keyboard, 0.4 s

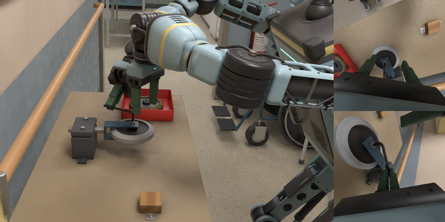R -135 445 964, -32 51 -80, -15 -86 -49, 5. L -35 411 903, 0 100 0, -50 -1 -86, 70. Base. Camera 580, 2 43 90, 100 -6 0

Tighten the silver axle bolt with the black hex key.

R> d1 f1 w2 e2 x5
